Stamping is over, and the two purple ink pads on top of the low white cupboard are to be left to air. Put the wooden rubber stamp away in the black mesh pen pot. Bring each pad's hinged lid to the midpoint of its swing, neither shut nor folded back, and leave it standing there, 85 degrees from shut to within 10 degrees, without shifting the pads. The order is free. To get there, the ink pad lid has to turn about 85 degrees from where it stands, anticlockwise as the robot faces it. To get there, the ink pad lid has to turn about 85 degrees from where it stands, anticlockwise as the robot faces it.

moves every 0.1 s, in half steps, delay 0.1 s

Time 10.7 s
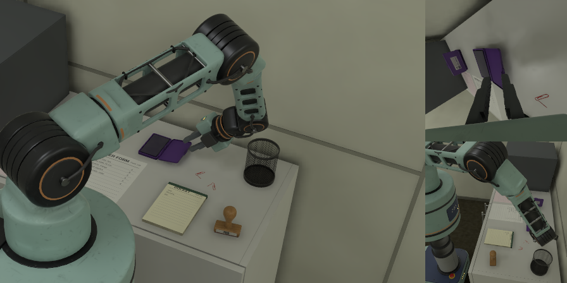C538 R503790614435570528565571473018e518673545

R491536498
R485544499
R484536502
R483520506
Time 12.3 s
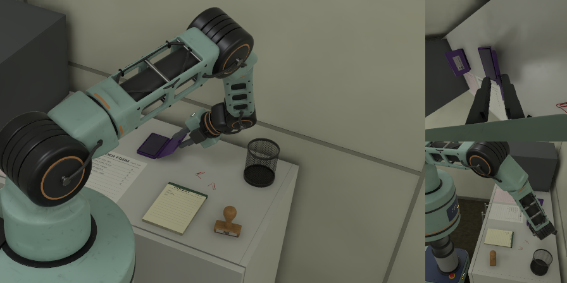C538 R496790616434570528564571473018e515672547

R488516503501500506500
R489510505
R491508504
hold
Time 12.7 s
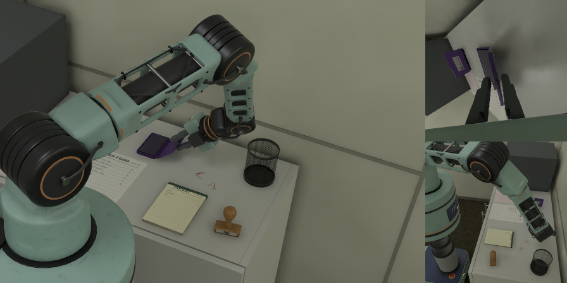C538 R494792617432568528562574473018e516675547

hold
hold
R500498500502500500482
hold
hold
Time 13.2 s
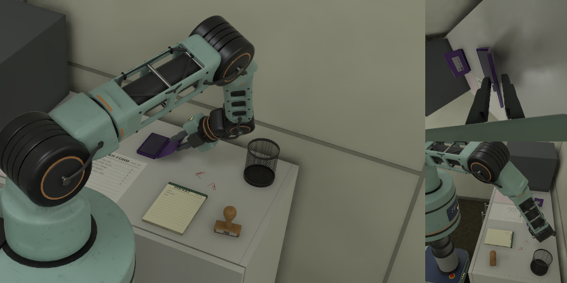C538 R494793617432567529562574473018e516676547

hold
hold
hold
R498498499496500493500
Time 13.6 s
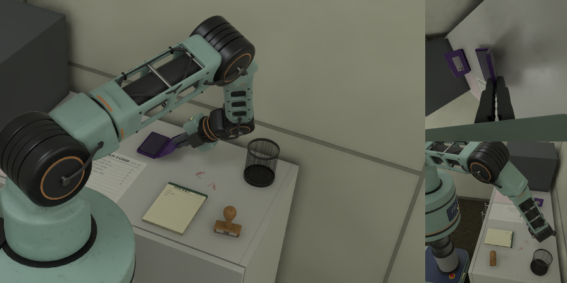C538 R494793617432567529562574474003e516676547

R498496500491500480500
R496492501486500468500
R496490501482500461500
R498490499482500459500
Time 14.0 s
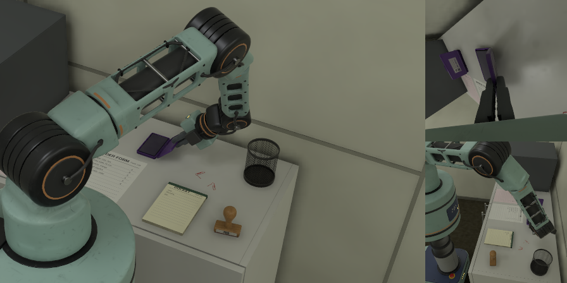C538 R494792617438574526568567471003e512671550

R498492500482500459500
R498494500482500459500
R496494501482500459500
R496494501482500457500
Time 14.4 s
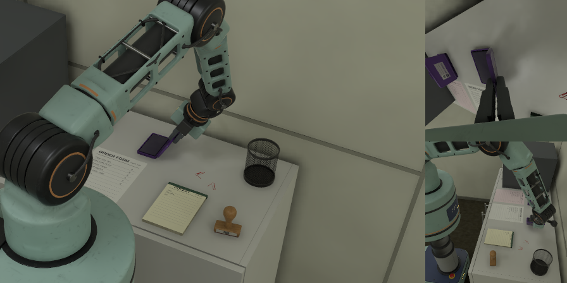C538 R493791617457589518582546465003e499660557

R496494501484500457500
R496496501482500457500
R496496501482500459500
R494498501482500459500
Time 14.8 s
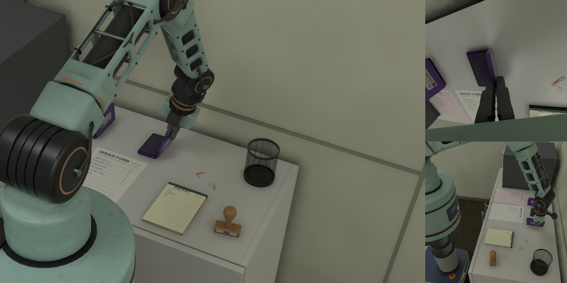C538 R493790618483598507590518461003e474653567

R494498501482500459500
R497498503485500462500
R499498502489500470500
R500498500493500481514
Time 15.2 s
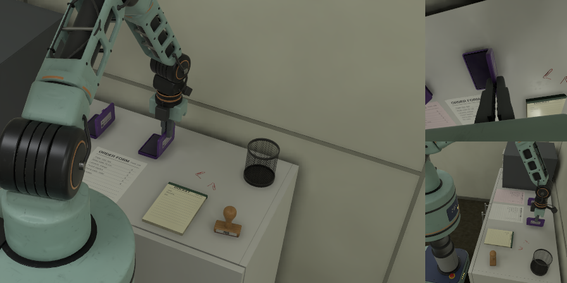C538 R492790618503600498592496461003e458655571

R500498498496500491512
R500500498
hold
hold
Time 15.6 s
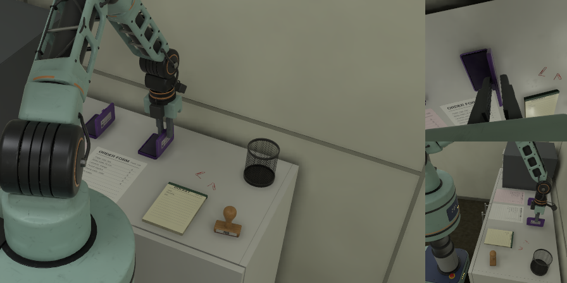C538 R492790618512599495591487461020e450656573

hold
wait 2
R498480500
R496458499
R496428493
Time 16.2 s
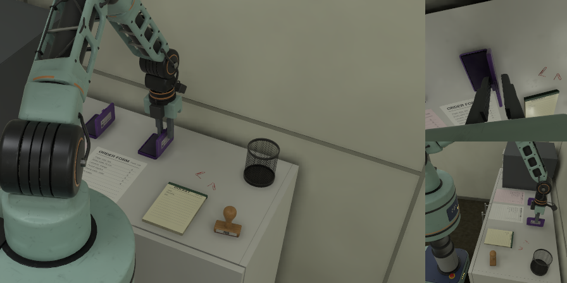C538 R492790618512599495591487461018e450656573

R503412479500500502537
R523426449
R542452418501500504500
R557478396501500506500e554442460
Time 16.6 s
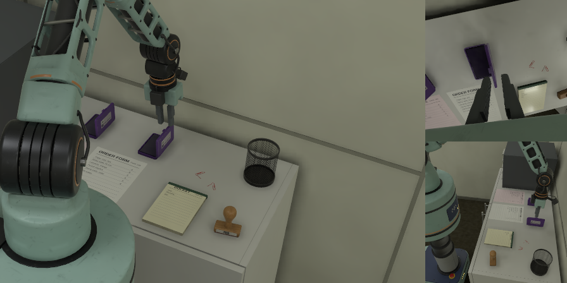C538 R492777615511599495591488461018e450645568

R564490388
R563496386503500505500
R563498386503500505500
R563498386504500507500
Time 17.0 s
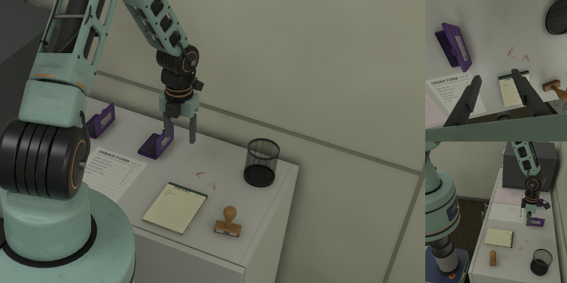C538 R502774597508600496592491461055e460636561

R565496386
R563498386501500506500
R563498386501500506500
R563498386502500508500
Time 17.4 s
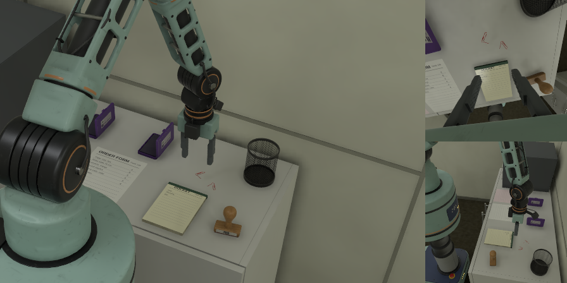C538 R513774578505600498592495461055e475630552

R563500386
R559502393501500506500
R553506405
R542508424
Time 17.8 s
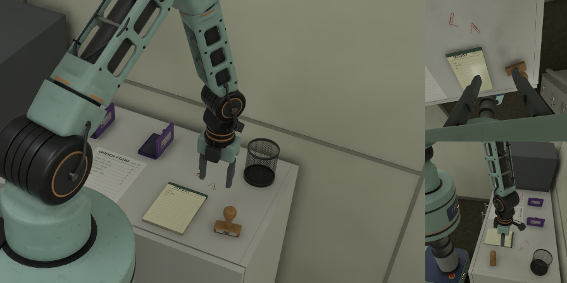C538 R524774559501600499592498461055e491627540

R532510443500498502500
R518510465
R509508479
R504506491
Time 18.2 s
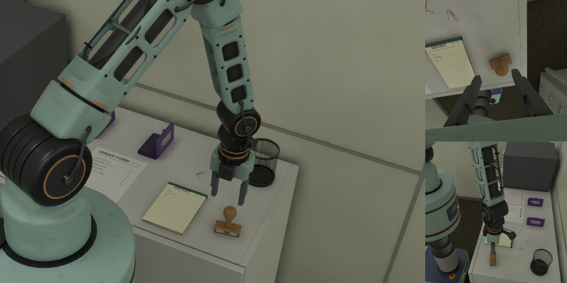C538 R530776548500600500592500461055e499628533

hold
hold
hold
hold
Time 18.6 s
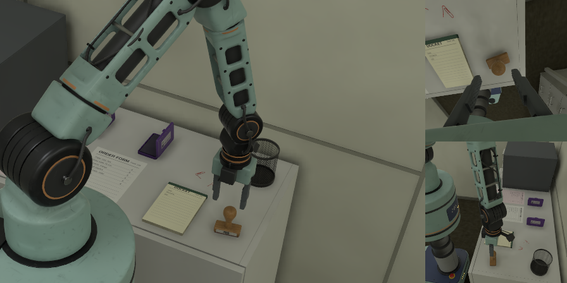C538 R530777547500600500592500462055e500628532

R504520501
R508542500
R508556500
R506554501
R502540500
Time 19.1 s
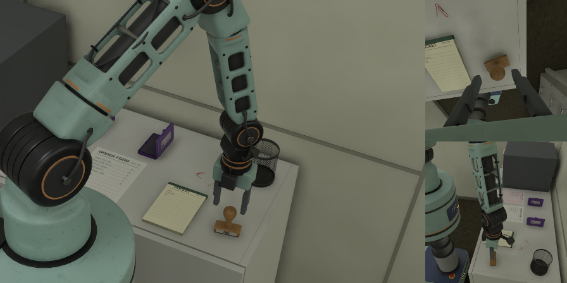C538 R531782547500600500592500461055e504633533

R500526498
R500512500
hold
hold
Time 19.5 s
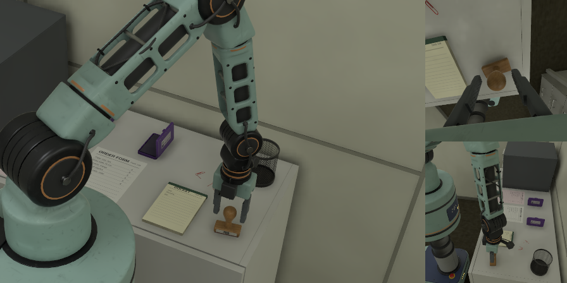C538 R532788547500600500592500461055e507637535

R500500500500500500460
R500500500500500500460
R500500498500500500460
hold
hold
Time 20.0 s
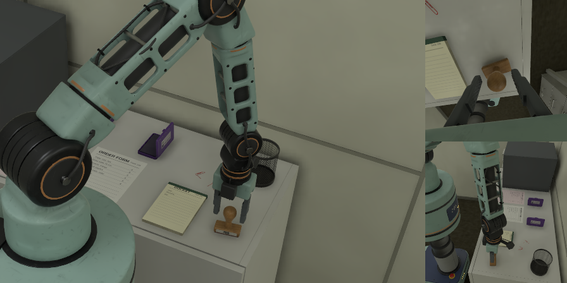C538 R532788547500600500592500461037e507637535

R500500500500500500463
hold
hold
R500498500
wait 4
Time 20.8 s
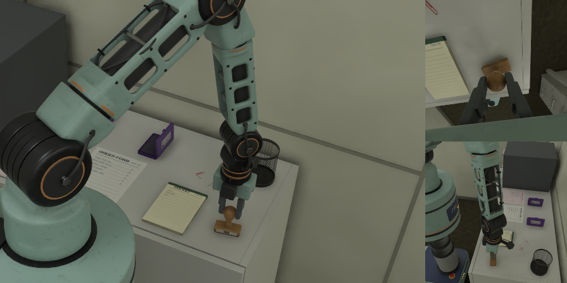C538 R532788547500600500592500461030e507637535

hold
R500498498
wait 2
R500478502
R501454506
R510424524500500498500
R517406545499500496500
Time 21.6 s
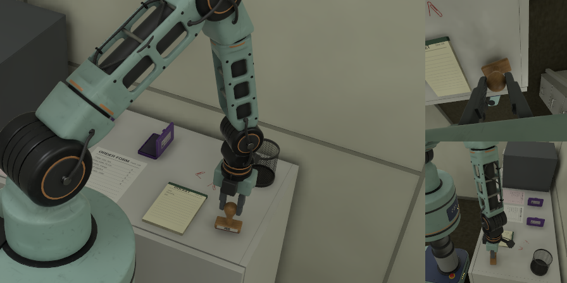C538 R532784548500600500592500462030e506635534

R530402573499502494500
R539408594498500492500e421470537
R544416607498500490500
R548426614497500488500
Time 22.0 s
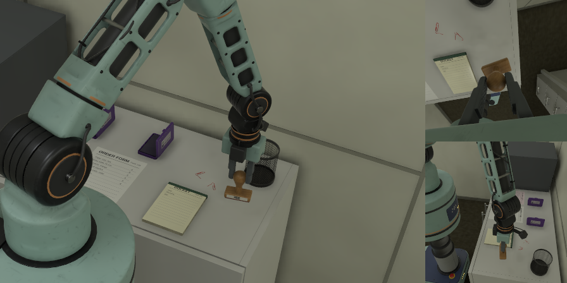C538 R537768560503600499592497461030e494627536

R549444620497500488500
R552464623497500488500
R551488621498500490500
R548500616498500490500
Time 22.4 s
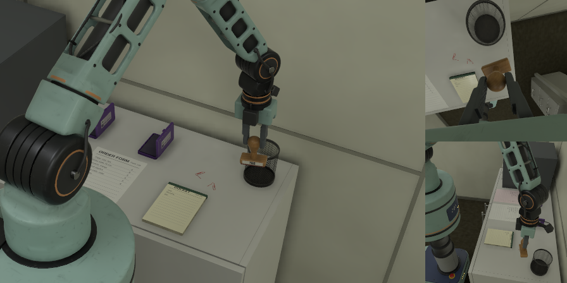C538 R545759580509600497592490461030e485629545

R539508594
R529508571
R518504543501500498500
R510502524
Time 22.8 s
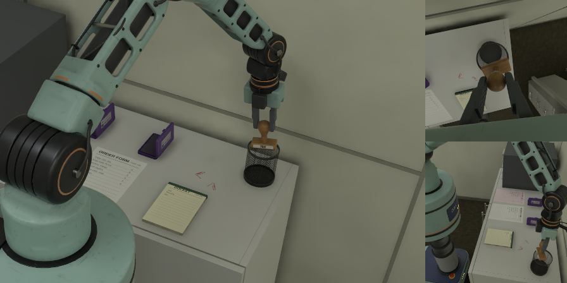C538 R552760595513599496591487461030e486639554

R503500512
hold
hold
hold
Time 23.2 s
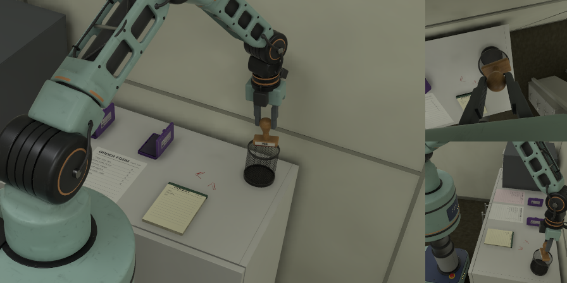C538 R553760598513599497591486461030e486642555

R500510498
R497520497
R493528497
R492530500
R494530501503500503500
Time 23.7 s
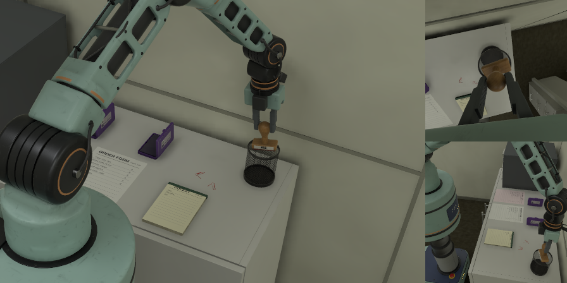C538 R552764598513599497591487461030e487644556

R500536500505500511500
R505550497505500519500
R509566496506500523500
R508578498505500519500
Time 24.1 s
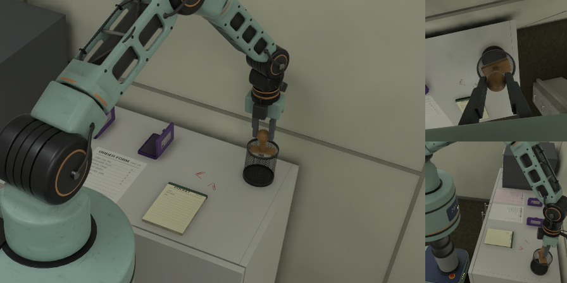C538 R552771597506600498592493461030e491647555

R504580499
R501568498
R500552500
R500534498
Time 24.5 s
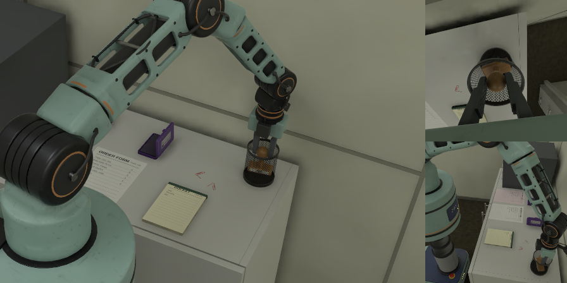C538 R553784597500600500592500461030e499657555

R500520500500500500515
R500510500500500500507
hold
hold
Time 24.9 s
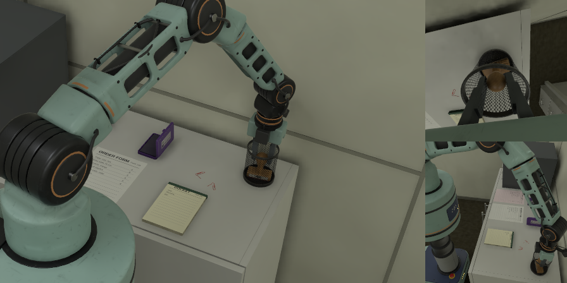C538 R553787597500600500592500461037e501660556

hold
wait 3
R498476500
R498452500
R500416500e477442489
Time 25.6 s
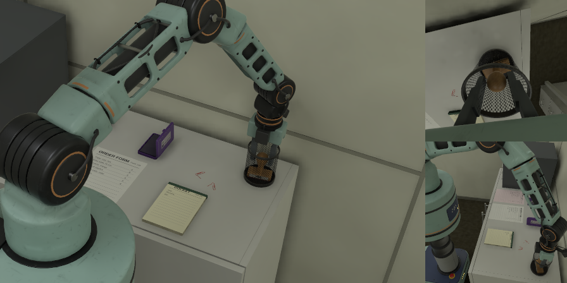C538 R553787597500600500592500461037e501660556

R499394496e470428485
R489382486
R477382473
R464396459
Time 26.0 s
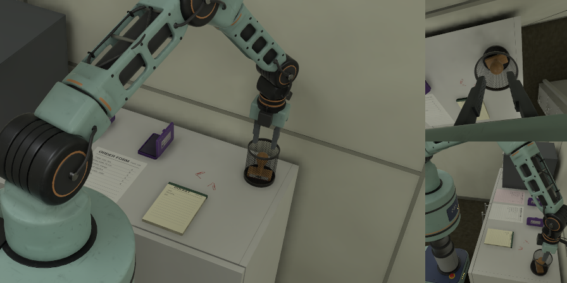C538 R553771597500600500592500461037e496649553

R460416454
R464440459
R472460470
R486476483
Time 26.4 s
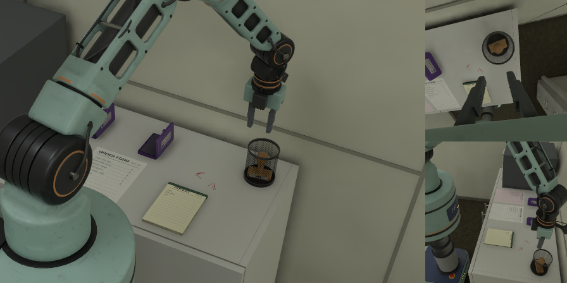C538 R547756590500600500592500461037e490634547

hold
hold
hold
hold
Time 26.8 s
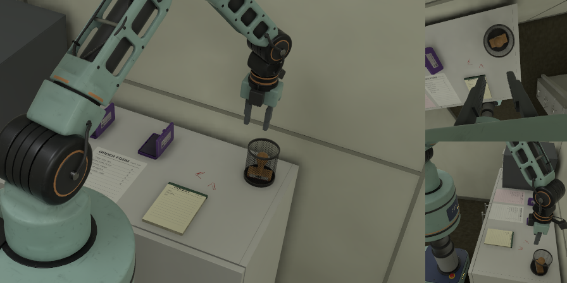C538 R545753588500600500592500461037e488631545

hold
hold
hold
hold
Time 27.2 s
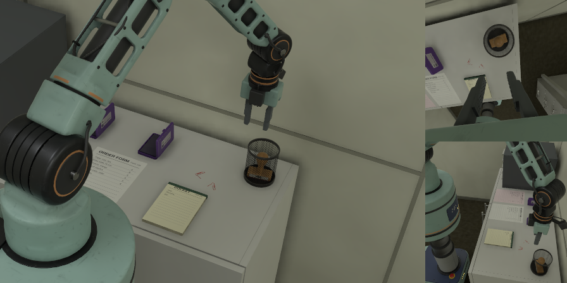C538 R545753588500600500592500461037e488631545

hold
hold
hold
hold
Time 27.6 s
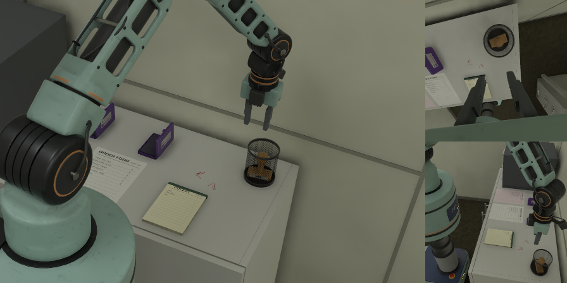C538 R545753588500600500592500461037e488631545

done
